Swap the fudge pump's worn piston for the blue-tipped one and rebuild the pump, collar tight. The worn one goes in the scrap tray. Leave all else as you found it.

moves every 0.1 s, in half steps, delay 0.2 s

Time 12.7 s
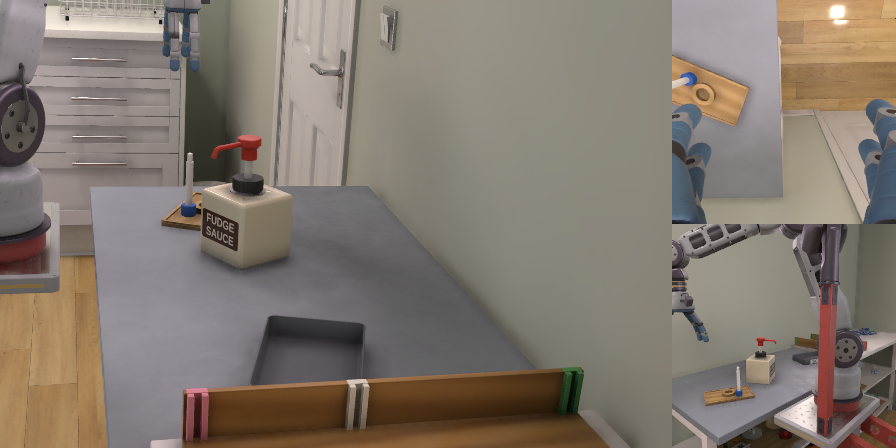C520 R430589726500600500475500597126t518426647i518574647m482574647r482426647e392497644

hold
R503498492t500504500i500496500m500496500r500504500
R508496479t500507500i500493500m500493500r500507500
R517492457t500510500i500491500m500491500r500509500
R529490436t500510500i500490500m500490500r500510500
R534488418t500508500i500490500m500490500r500510500
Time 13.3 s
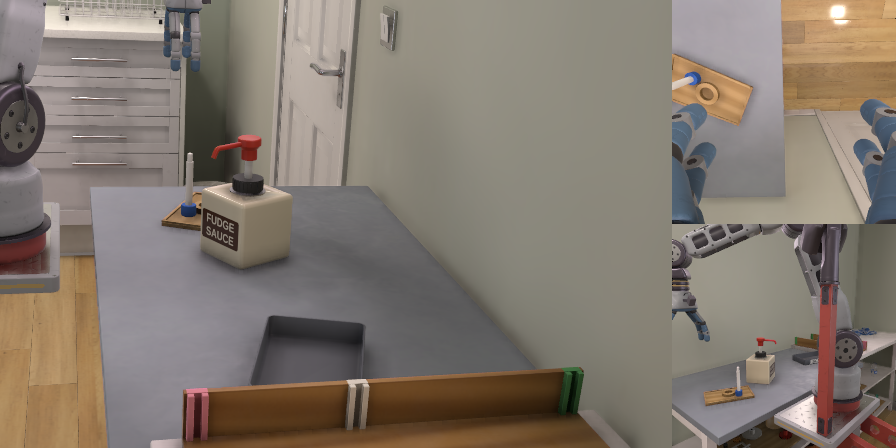C520 R432588721500600500475500597116t518434647i518566647m482566647r482434647e391496641

R539486411t500506500i500490500m500490500r500510500
R539486407t500505500i500489500m500489500r500511500
R541488405500500500500t500506500i500489500m500489500r500511500
R541490405t500507500i500490500m500490500r500510500
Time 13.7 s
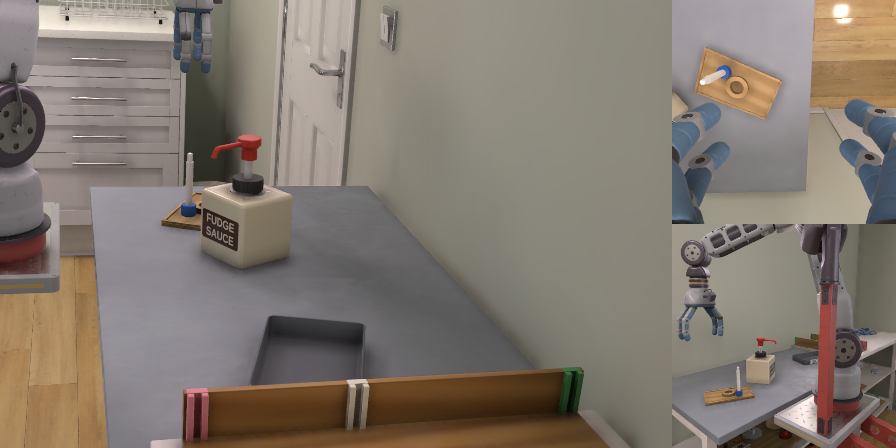C520 R440585702500600500475500597094t518444647i518553647m482553647r482447647e388492629

R541490405t500507500i500496500m500496500r500504500
R539492405t500508500i500496500m500496500r500504500
R539492403t500497500
R541494405t500507500i500482498m500482498r500518498
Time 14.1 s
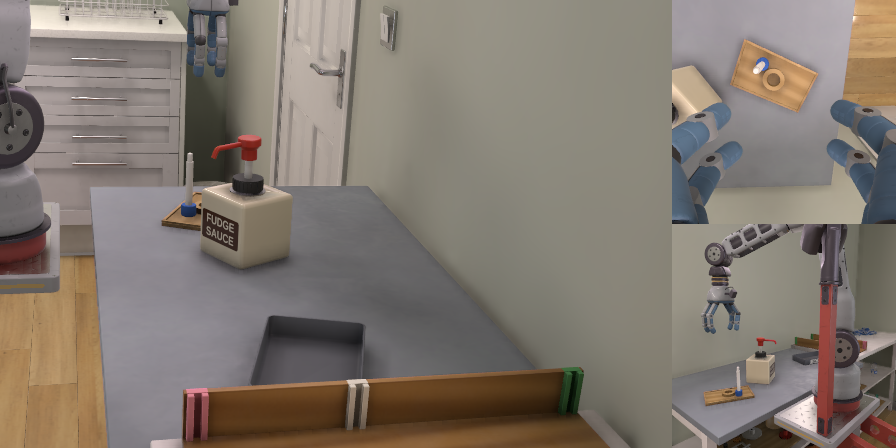C520 R449583682499600501475499597076t518453647i518545647m482545647r482455647e384491619

R541496405t500500499i500499500m500499500r500501500
R539496409t500504499
R536498414t500502499
R529500430t500502500
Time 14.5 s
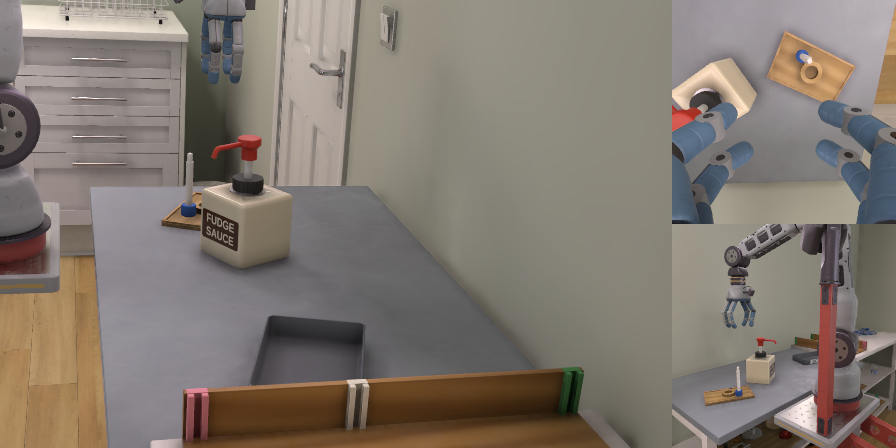C520 R459582659499600501475499597069t518455646i518541647m482541647r482459647e381490614

R520500451
R512498475
R505500490
hold
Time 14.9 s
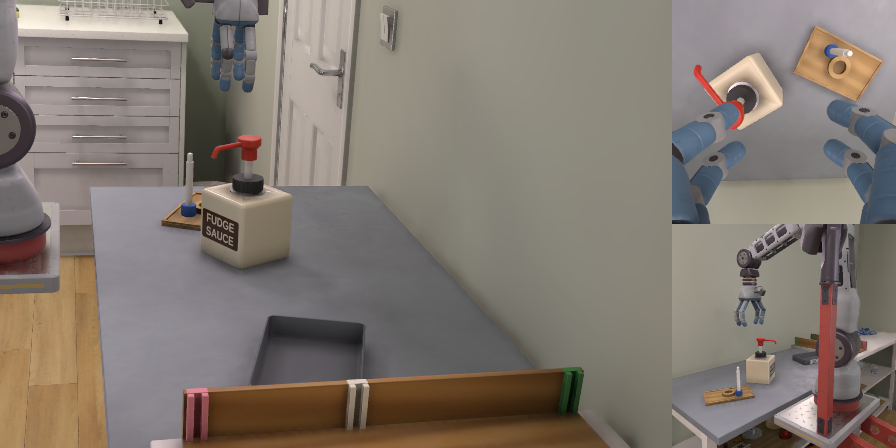C520 R463582650500600500475499597070t518457646i518543647m482543647r482458647e381490613

hold
R502500500
R507506492500504500500t500502500i500498499m500498499r500502499
R513514483500508500500t500508500i500489499m500489499r500511499
R526526468500514500500t500502500i500498500m500498500r500502500
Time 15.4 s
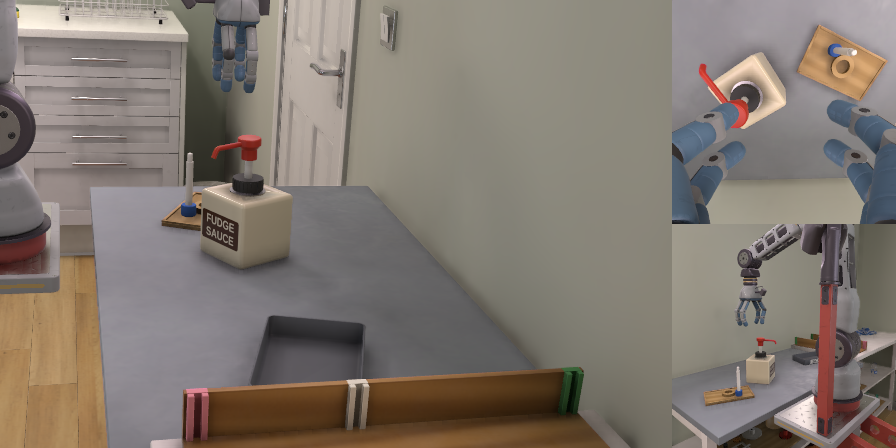C520 R463583650500600500476500597069t518457646i518542647m482542647r482458647e381490613

R537536455500520498500i500502500m500502500r500498500
R544544447500524500500
R542542449500524500500
R531532462498518500500
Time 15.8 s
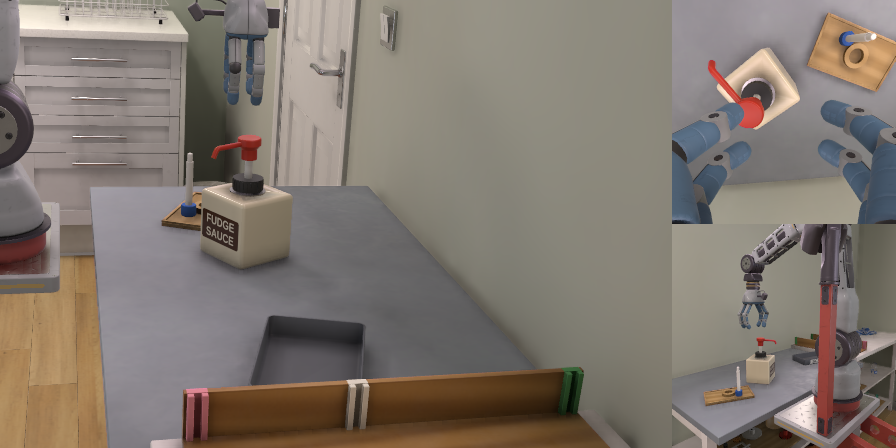C520 R469588642500600500487500599063t518460646i518539646m482539646r482461646e387491614

R518518477498512498500
R509510489
hold
R500500500500500500500
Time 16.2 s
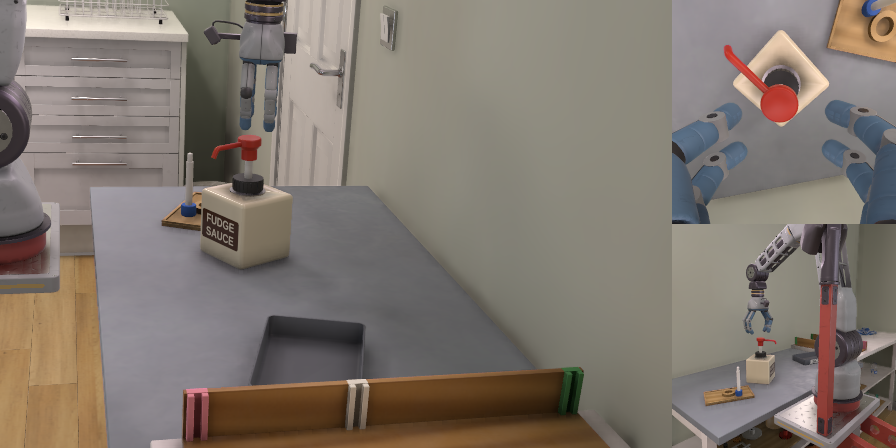C520 R475594635500600500499500600065t518459646i518541646m482541646r482459646e392491614

hold
Rt500502500i500498500m500498500r500502500
R500506500t500505500i500495500m500495500r500505500
R502516500t500508500i500491500m500491500r500509500
R502528500t500510500i500489500m500489500r500511500
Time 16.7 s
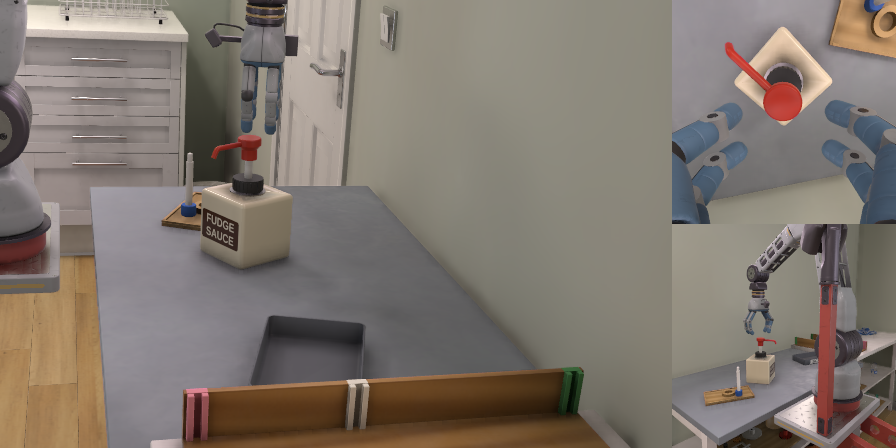C520 R475595635500600500499500600062t518461646i518539646m482539646r482461646e392491614

R502534500t500511500i500489500m500489500r500511500
R502530500t500511500i500489500m500489500r500511500
R500522500t500504499i500494499m500494499r500506499
R500510500t500511497i500483495m500483495r500517495
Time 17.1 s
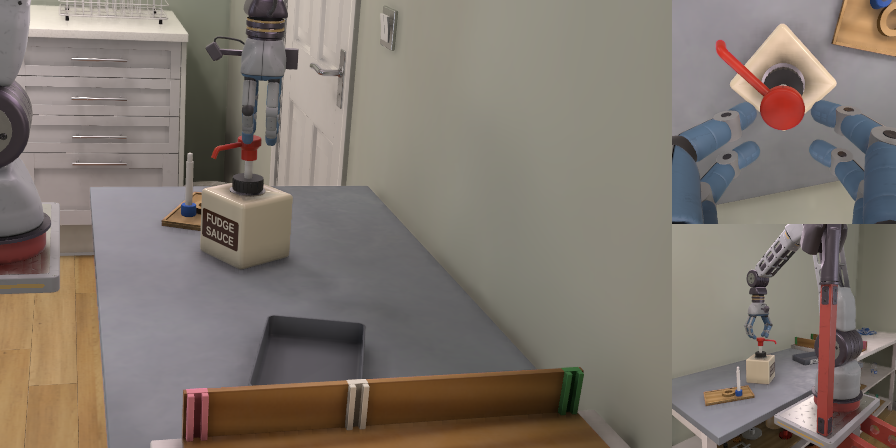C520 R476602635500600500499500600033t518476647i518525646m482525646r482475646e395492615

R500504500t500520492i500471488m500472488r500528488
Rt500526489i500465483m500468484r500532484
Rm500480490r500520490
Rt500527489i500464483m500484492r500516492
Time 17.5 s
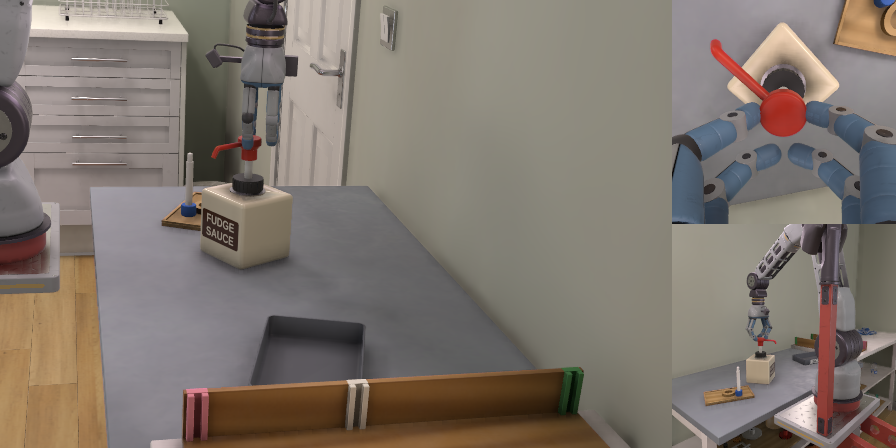C520 R476603635500600500499500600030t518477646i518523645m482505639r482495639e396492615

R500502500500498500500t500528489i500463483m500483492r500517492
Ri500462482
hold
R500500500500502500500
R500496500
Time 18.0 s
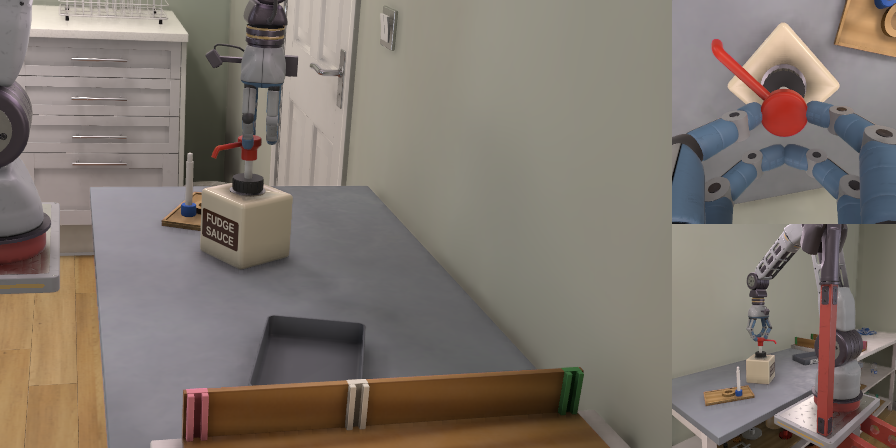C520 R476602635500600500498500600029t518478646i518524646m482505640r482495640e396492615

R500488500
R500476500i500461481m500482490r500518490
R500468500
R500468500
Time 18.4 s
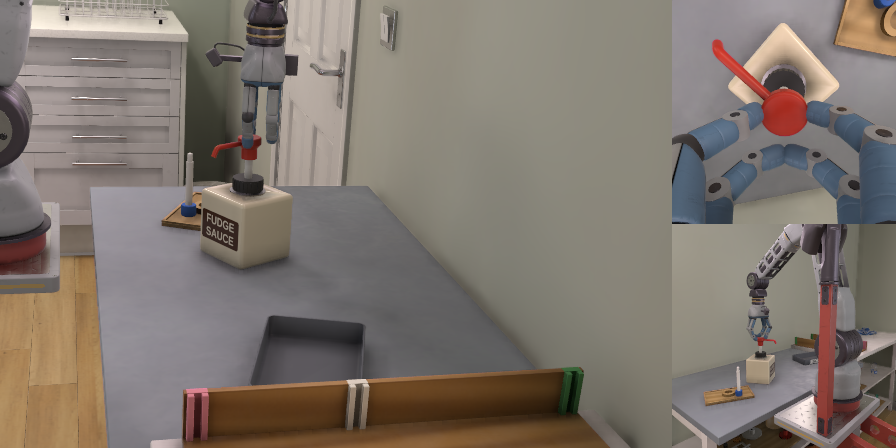C520 R476600635500600500499500600029t518478646i518524646m482505640r482495640e395492615

R500472500
R500484500
R500496500
hold
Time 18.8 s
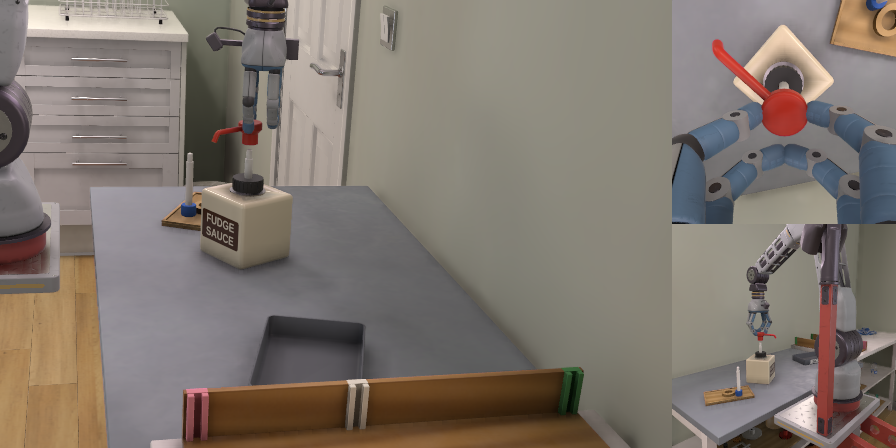C520 R476595635500600500499500600029t518478646i518524646m482505640r482495640e392491615

hold
R505498508500504500500
R515496519500510500500
R529506536500520500500
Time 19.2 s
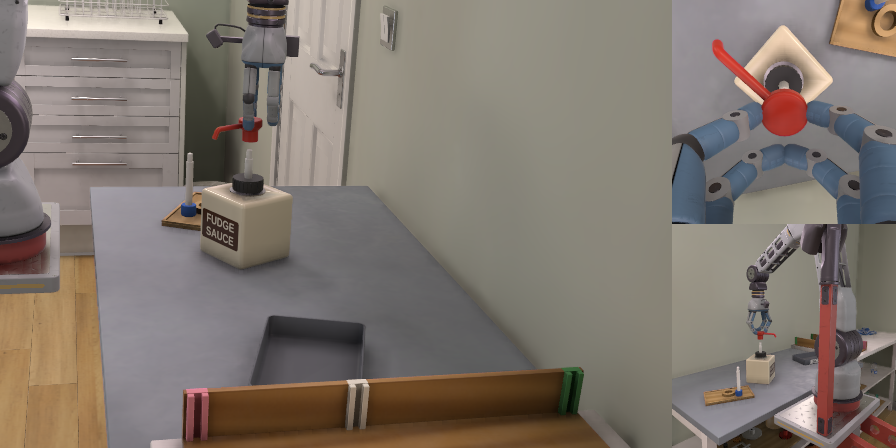C520 R476595635500600500500500600029t518478646i518524646m482505640r482495640e393492615

R542520553500530500500
R547534564500534500500
R549540566500536500500
R550548562502536500500
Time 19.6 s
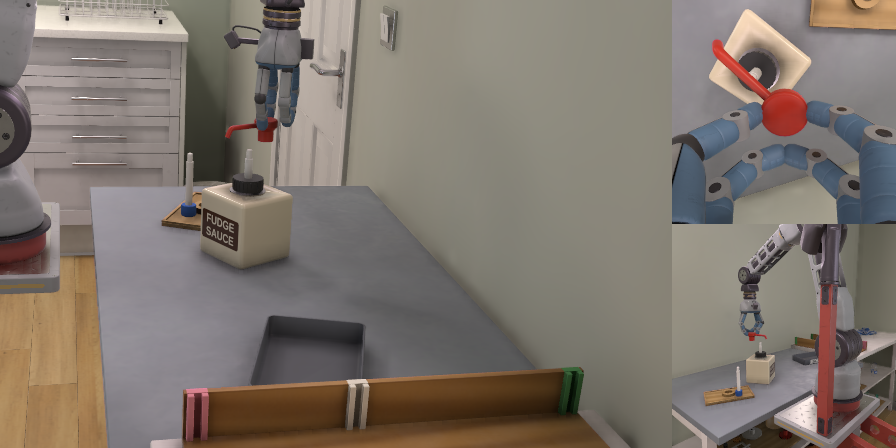C520 R484598646500600500520500598029t518478646i518524646m482505640r482495640e403494619

R546556558502536500500
R538566551500536500500
R533572543500536500500
R524578532502536498500
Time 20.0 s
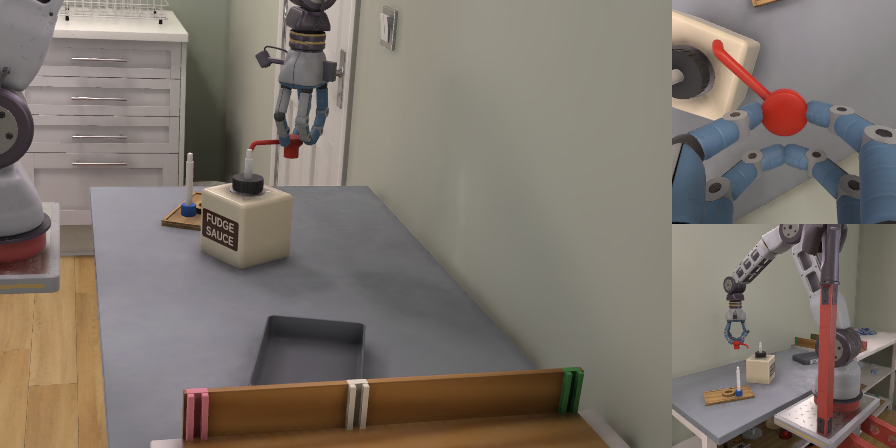C520 R494612659499600499548501588029t518478646i518524646m482505640r482495640e418500627

R516580521502534498500
R509580513500532500500
R506576506500530500500
R502568502500528498500
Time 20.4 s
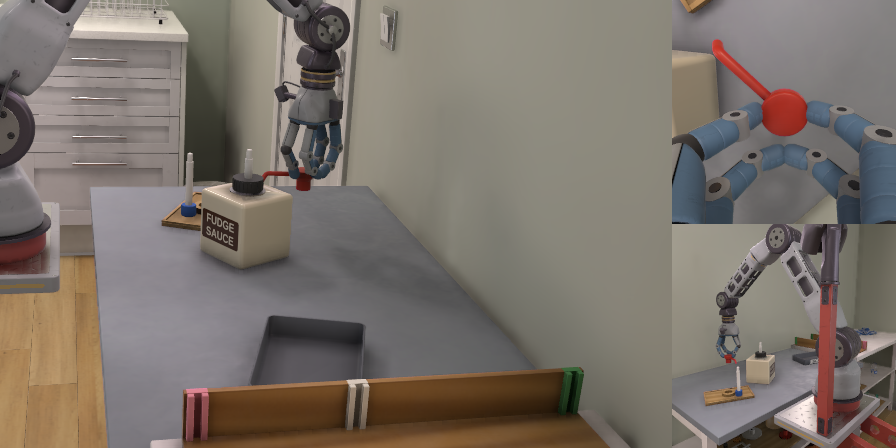C520 R498630664499600500568501573029t518478646i518524646m482505640r482495640e429507633

R500560500500524498500
R500544500500514500500
R500528500500506500500
R500518500
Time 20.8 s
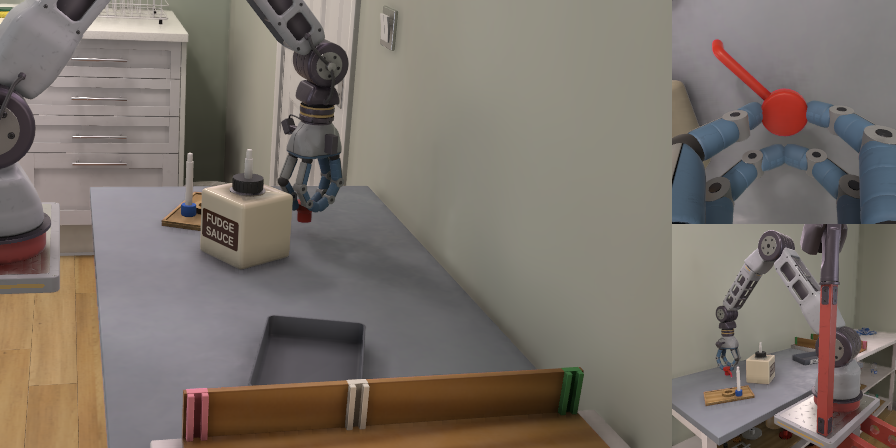C520 R498640664500600500578500563029t518478646i518524646m482505640r482495640e435512636

R500516500
R500510500
hold
hold
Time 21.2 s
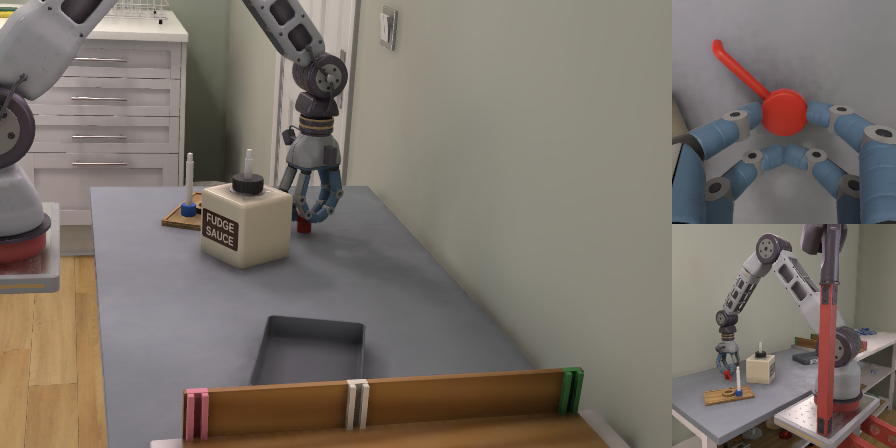C520 R498644664500600500578500562029t518478646i518524646m482505640r482495640e437513637

R500502500
R500504500
hold
hold
Rt500514495i500479493m500491495r500509495
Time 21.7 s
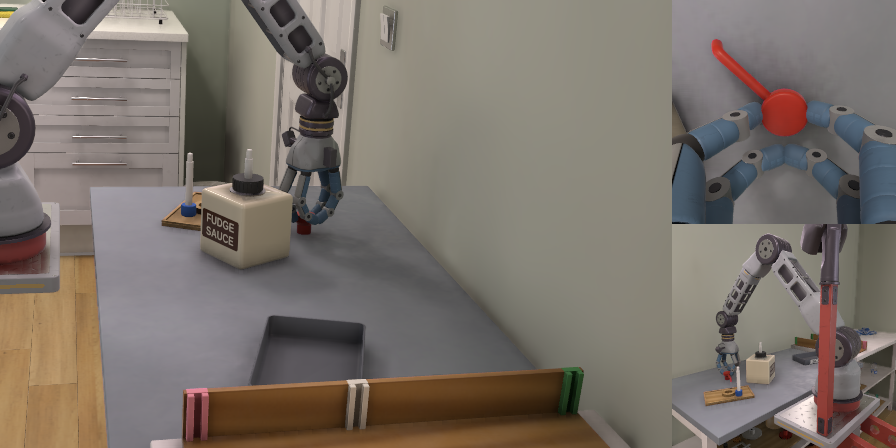C520 R498644664500600500578500562029t518478646i518524646m482505640r482495640e437514637

R500500500t500501500i500499500m500499500r500501500
Rt500499500i500501500m500501500r500499500
hold
Rt500499500
Ri500500499m500501500r500499500
Rt500496500i500504500m500505501r500495501
Rt500491499i500509500m500516503r500484503
Rt500488500i500512501m500522505r500478505
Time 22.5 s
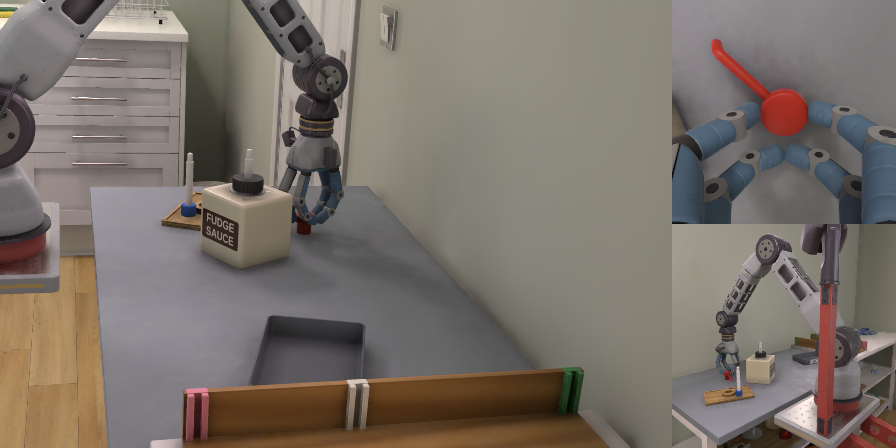C520 R498644664500600500578500562036t518474647i518527646m482509641r482491641e437514637

Rm500521504r500479504
Rt500496500i500504500m500514502r500486502
R500496500t500500501m500508501r500492501
R500486500t500501500i500498500
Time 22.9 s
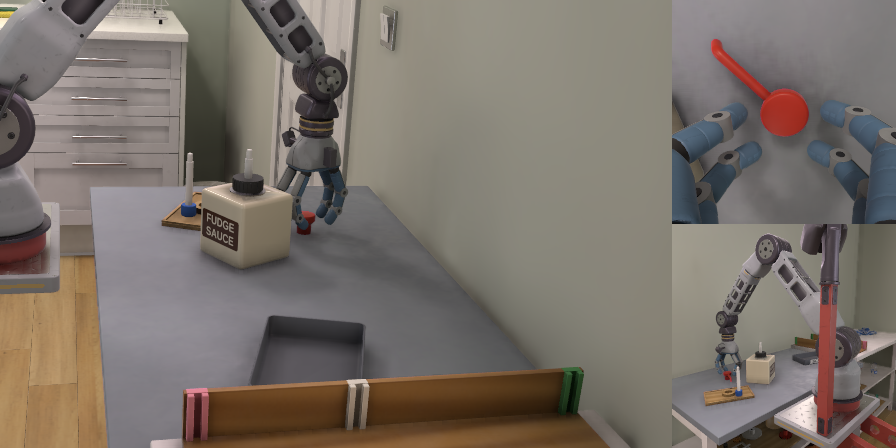C520 R498644664500600500578500562059t518463646i518538647m482532646r482468646e437514637

R500472500500502500500
R498456498500510500500m500501500r500499500
R498442496500518500500
R494434494500528500500
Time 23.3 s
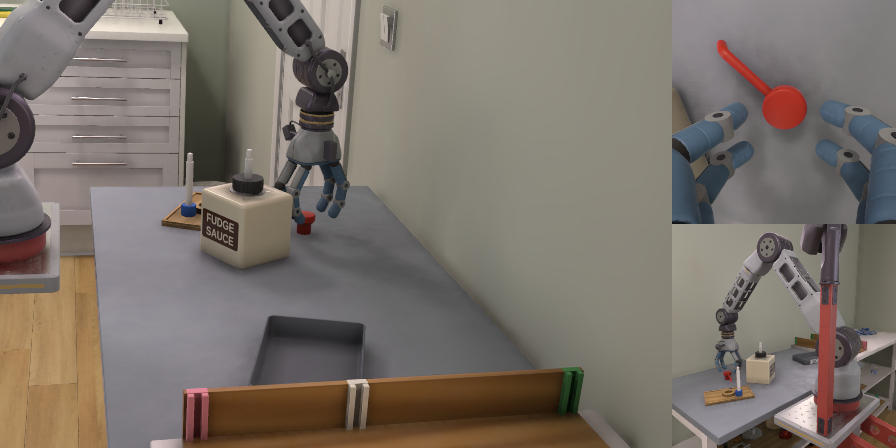C520 R497637663500600500581500558056t518464646i518536647m482535647r482465647e434511636

R489430489500534500500
R483430483500536500500
R480432478500536500500
R474436472500536500500
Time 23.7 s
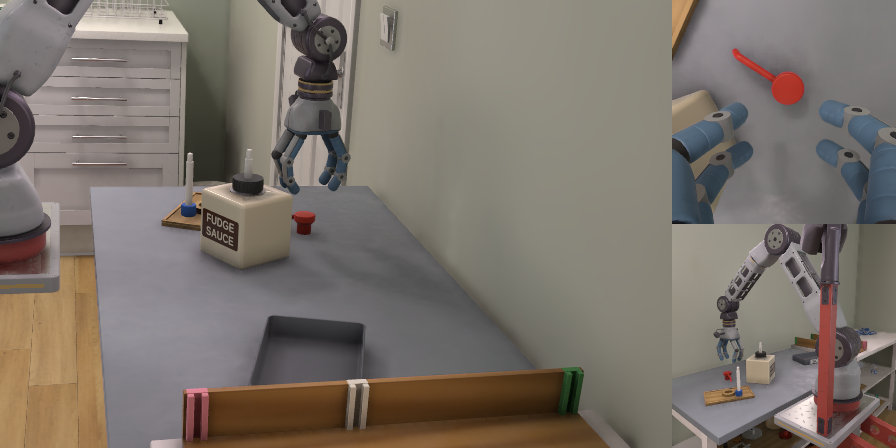C520 R495622661500600500593500537056t518464646i518536647m482536647r482464647e425505631

R470440468500536502500
R467444463500536502500
R465448461500536500500
R461452459500536500500
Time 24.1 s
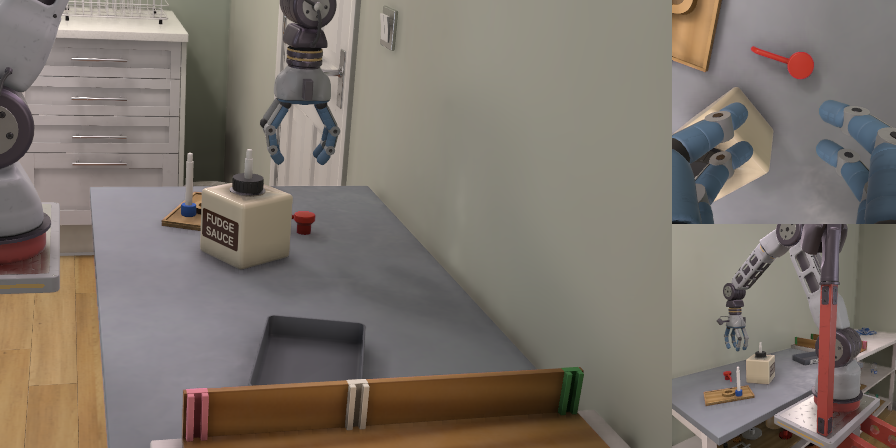C520 R489611655500600500599500514056t518464646i518536647m482536647r482464647e414498625

R461456457500536500500
R457460455500536502500
R455468453500534502500
R456490451500534500500
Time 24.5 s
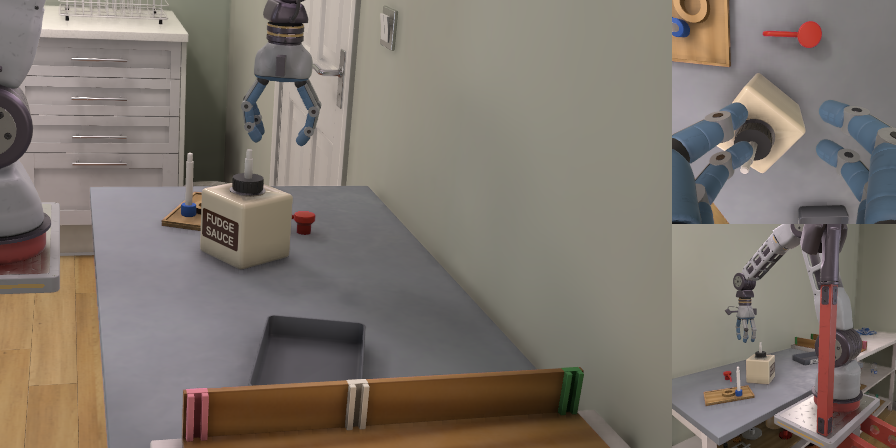C520 R481601645500600500599500487056t518464646i518536647m482536647r482464647e401493619

R457512453500536500500
R468538468500534502500
R483550483498530502500
R493546491498522500500
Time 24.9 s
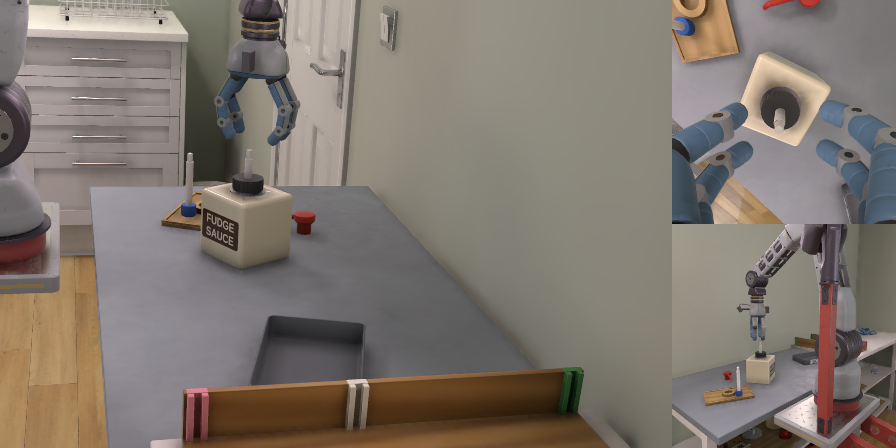C520 R472603636500600501592500462056t518464646i518536647m482536647r482464647e393492615

R496530496500518500500
R500514500500532500500
R502506502500550500500
R500500500500570500500
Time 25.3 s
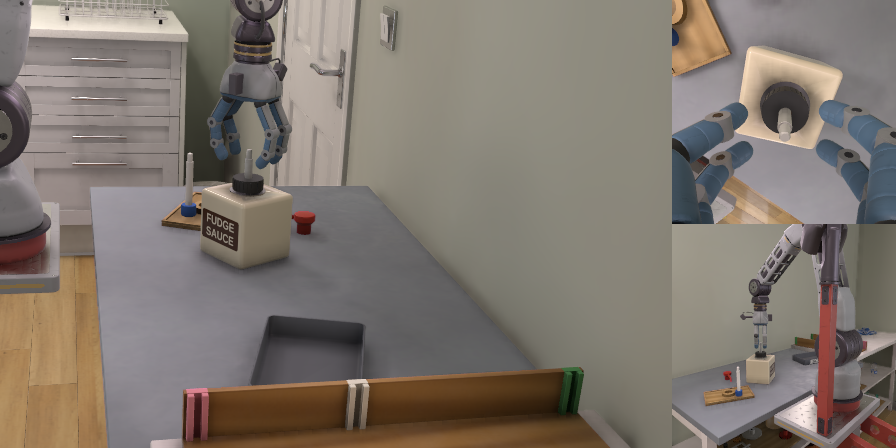C520 R471610635500600500583500445056t518464646i518536647m482536647r482464647e396492616

R500500500500586500500
R500500500500594500500
R500500500500596500500
R500500500500596500500
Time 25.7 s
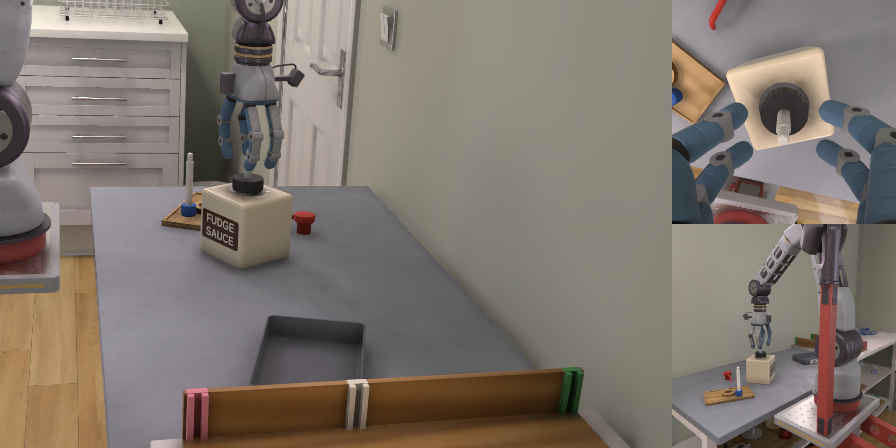C520 R471610635500600500538500408056t518464646i518536647m482536647r482464647e396492616

R500500500500596500500
R500500500500596500500
R500500500500596500500
R500500500500594500500
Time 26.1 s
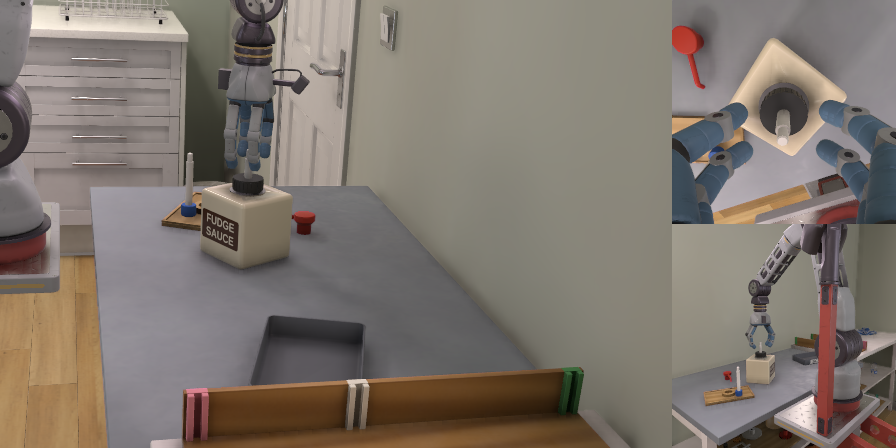C520 R471610635500600500469500405056t518464646i518536647m482536647r482464647e396492616

R500500500500592500500
R500500500500580500500
R500500500500562500500
R500500500500536500500
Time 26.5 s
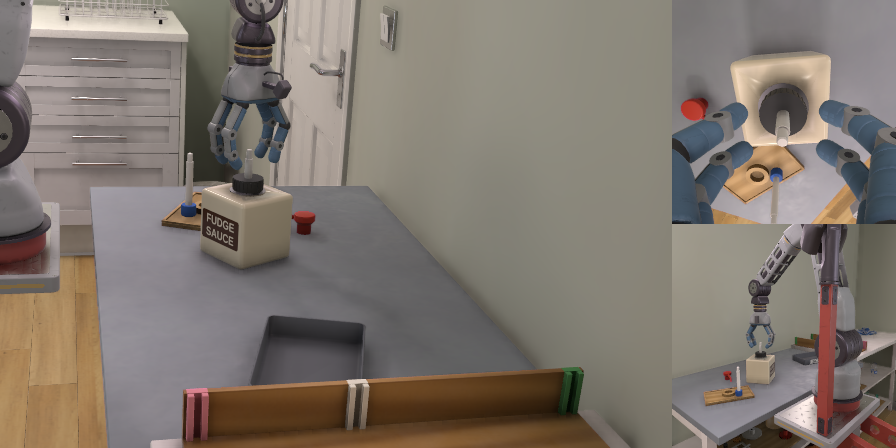C520 R471610635500600500417500444056t518464646i518536647m482536647r482464647e396492616

hold
hold
hold
R500506502t500503500i500496500m500496500r500504500
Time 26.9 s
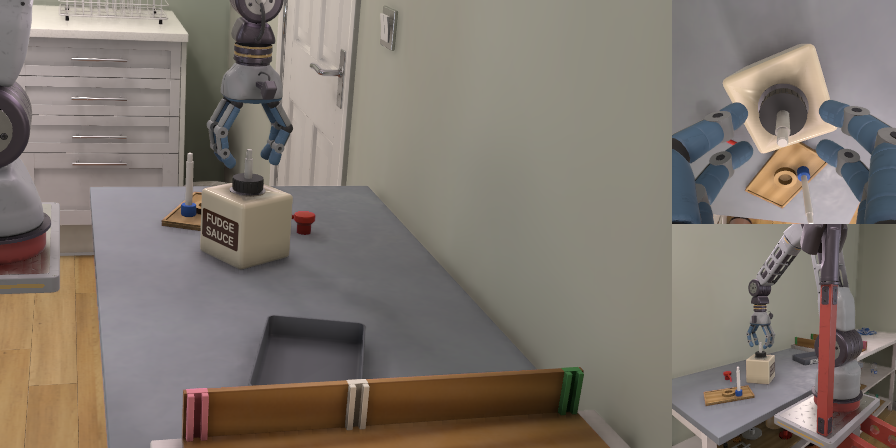C520 R471610635500600500409500458056t518464646i518536647m482536647r482464647e396492616

R500516502t500505500i500495500m500495500r500505500
R500526500t500505500i500495500m500495500r500505500
R502532500t500505500i500495500m500495500r500505500
R502528500t500505500i500495500m500495500r500505500
R500520500t500505500i500495500m500495500r500505500
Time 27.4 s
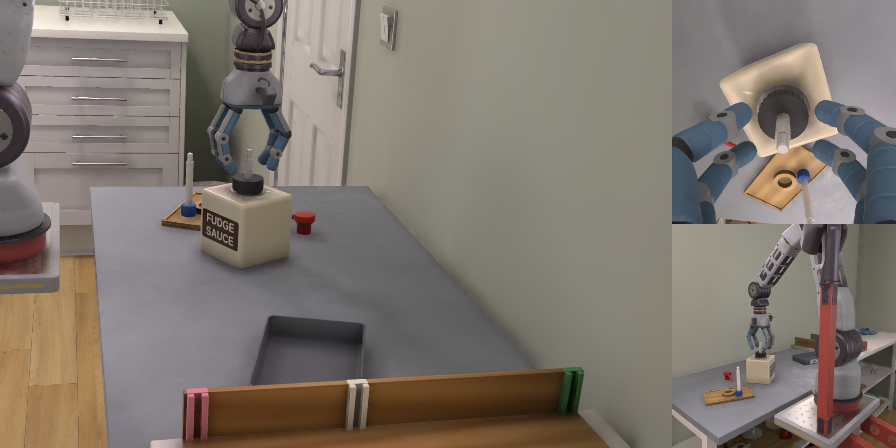C520 R471614635500600500409500458046t518469647i518531647m482531647r482469647e400493617

R500510500t500505500i500495500m500495500r500505500
Rt500505500i500495500m500495500r500505500
Rt500502500i500495500m500495500r500505500
Ri500499500m500499500r500501500
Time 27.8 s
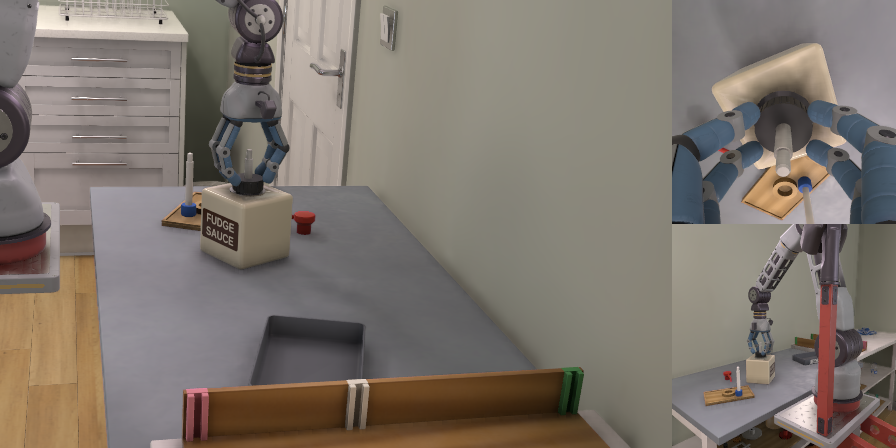C520 R472617635500600500409500458034t518476647i518526647m482525647r482475647e401493617

Rt500514495i500480493m500480493r500519493
Rt500527488i500462481m500463481r500537481
Rt500530485i500457476m500458476r500542476
Rt500524488i500461478m500461478r500539478
Rt499525487i500460477m500460477r500540477
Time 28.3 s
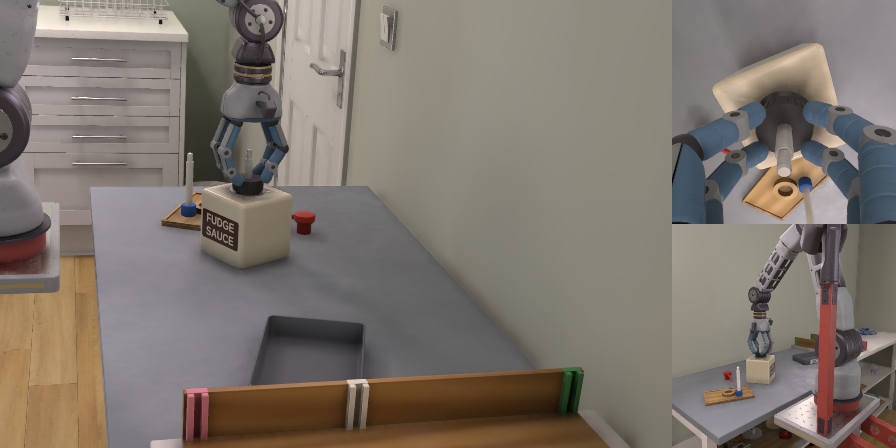C520 R472617635500600500409500458024t519482645i518522646m482521646r482479646e401493617

R500506500i500459476r500541476
R500512500t499526486i500458475m500459475r500542475
R500522500t499527486i500457474m500458474
R500534500t499528485i500456473m500457473r500543473
R500546500m500456473r500544473
R500548500i500455472m500456472r500544472
hold
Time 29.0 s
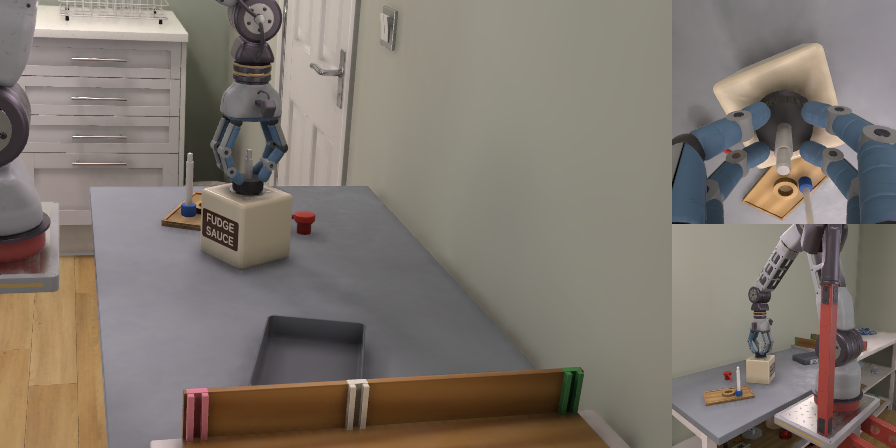C520 R472617635501600499409500458024t519483644i518522645m482521645r482480645e401493617

hold
R500546500502484502500
R500546500502468502500
R500546500500460502500
R500546500500458500500
R500546500502456500500
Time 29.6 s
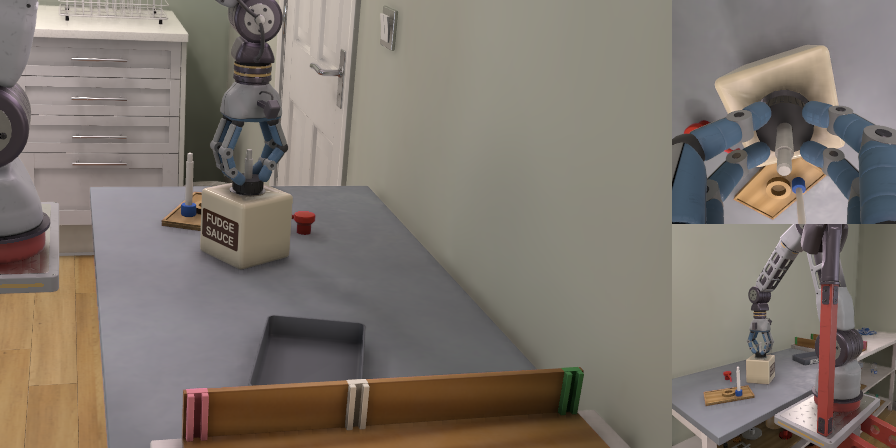C520 R472617635500600500416500445023t520483644i518523645m482521645r482480645e402494617

R500546498502456502500
R502546500500458502500
R502546500500460502500
R500546500502474502500
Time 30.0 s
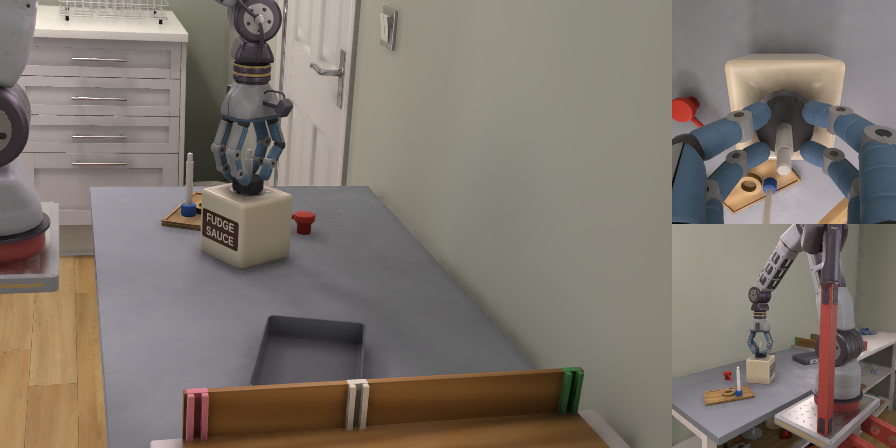C520 R472617635501600500439500421023t520483644i518523645m482521645r482480645e402493617

hold
hold
R502538500500482502500t499526487i500456476m500457476r500541476
R502528500500466502500t499522490i500460480m500461480r500538480
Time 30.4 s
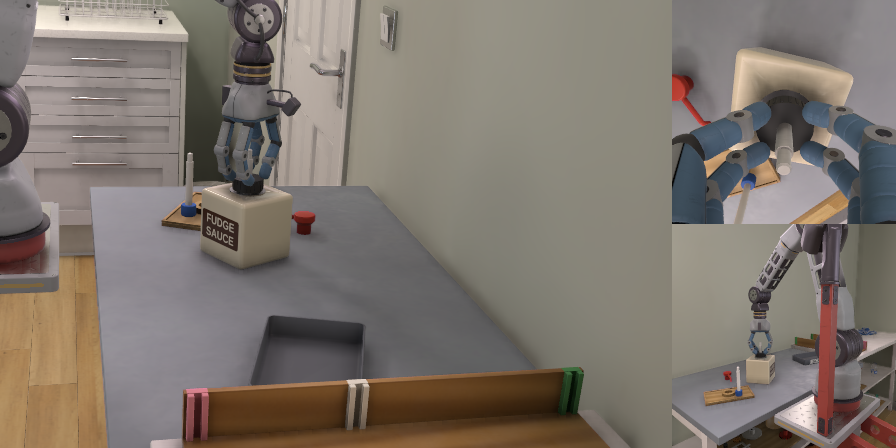C520 R471617635501600500448500415023t520483644i518523645m482521645r482480645e401493617

R502520500502460500500t499520491i500463482m500464482r500535482
R502514498502456500500t499518492i500466484m500467484r500532484
R502512500500448500500t499517493i500467486m500468486r500531486
R502512500500434500500t499516493i500469486m500470486r500530486
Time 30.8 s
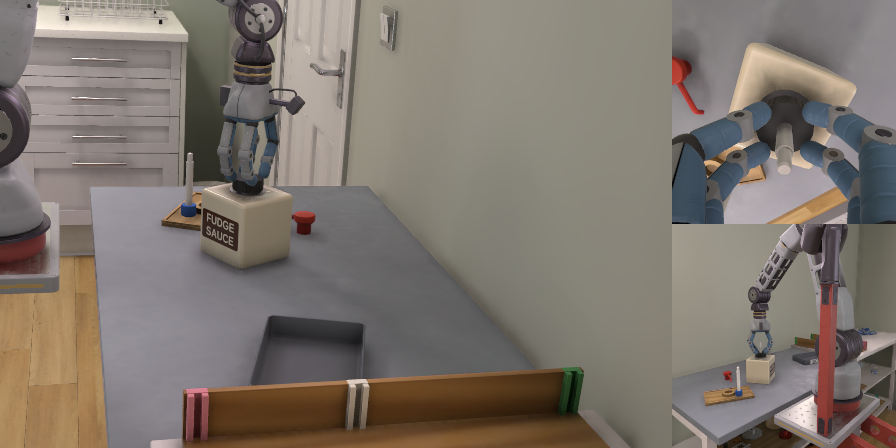C520 R471617635500600500469500405023t520483644i518522645m482521645r482480645e401493617

R502512500500414500500t499516494i500470487m500471487r500529487
R502512500500398500500t499515494r500528487
R502512500500388500500i500471488m500472488r500527488
R502512500500386500500
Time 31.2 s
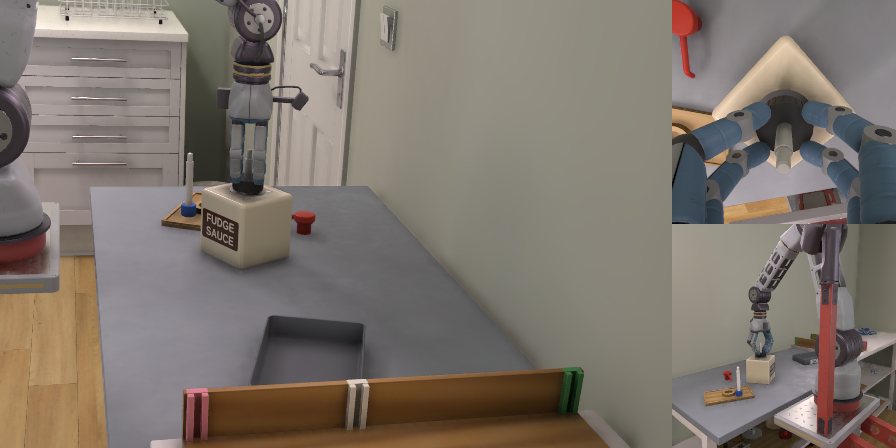C520 R471617635500600500522500402023t520483644i518522646m482521645r482480645e401493617

R502512502500386500500
R502512502500388500500i500472488m500473488
R502512502498388500500t499514494
R502512502498386500500
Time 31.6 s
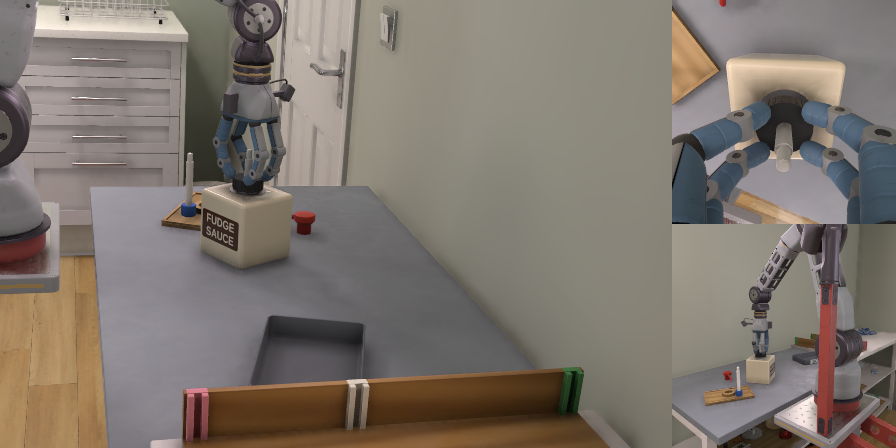C520 R471617635500600500591500459023t520483644i518522646m482521645r482480645e401493617

R502512502500386500500
R502512502500386500500
R500512502500386500500
R500512504500386498500
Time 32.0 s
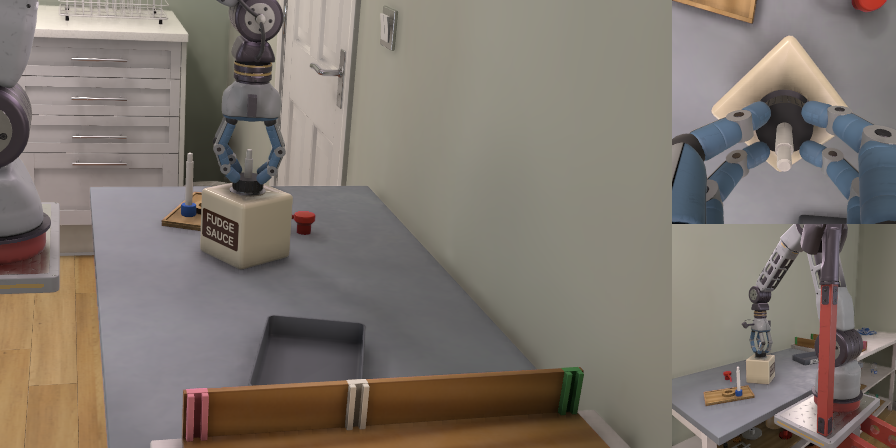C520 R472617635500600500592500539023t520482644i518522645m482521645r482479645e401493617

R500512504500388498500
R500512502500388500500
R498512502500386500500
R498512502500386498500
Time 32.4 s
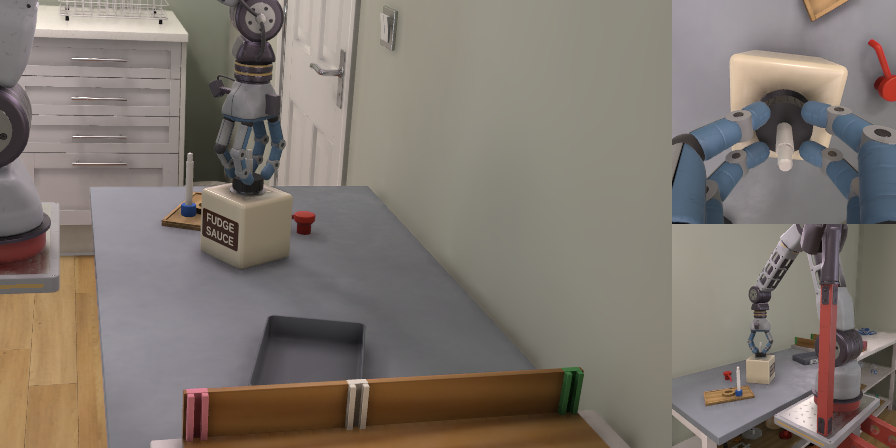C520 R472617635500600500544500590023t520482644i518522645m482520645r482479645e401493617

R498512502500386498500
R498512502500386500500
R498512502500386500500
R498512500502386500500
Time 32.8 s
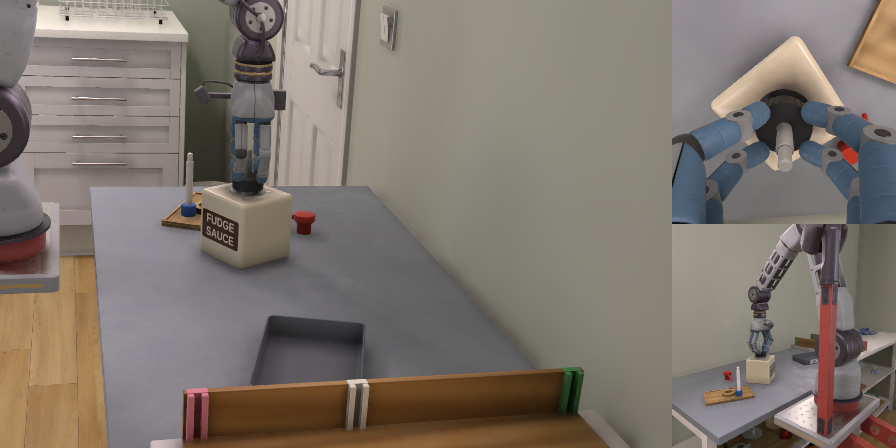C520 R472617635500600499463501593023t520482644i518522645m482520645r482479645e401493617

R498512500502388500500
R500512500500390500500
R500512500500404500500
R500512500500426500500
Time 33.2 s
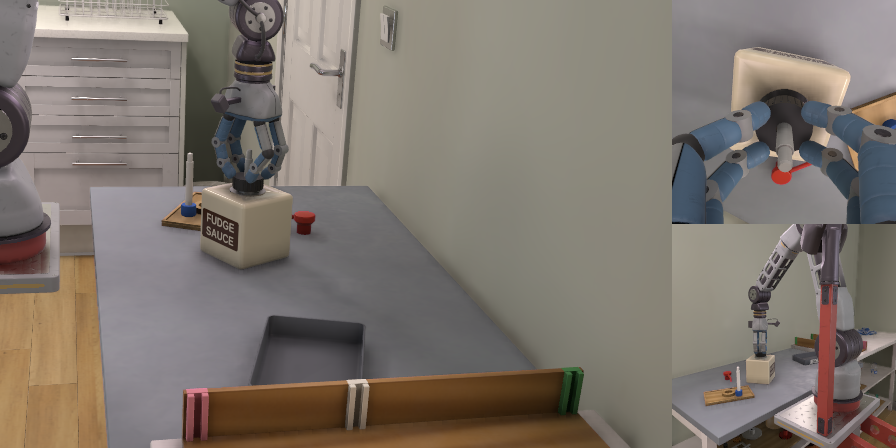C520 R472617635500600500404500527023t520482644i518522645m482521645r482479645e401493617

R500512500500458500500
hold
R500512500502496500500
hold
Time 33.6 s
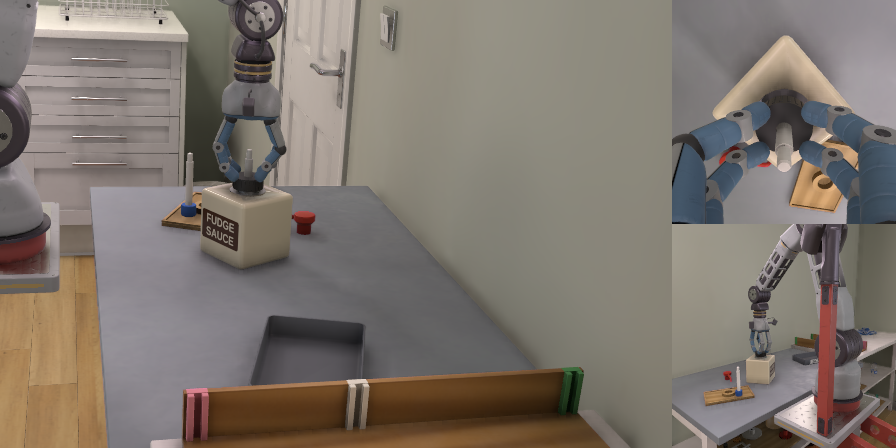C520 R472617635500600499400500493023t520482644i518522645m482521645r482479645e401493617

hold
R500506500t499514495i500473489m500474489r500526489
R500500500t499508497i500481493m500482493r500518493
Rt499495501i500498499m500499499r500501499
R500500500t499486502i500510501m500511501r500489501
Rt499485502i500512501m500514501r500487501
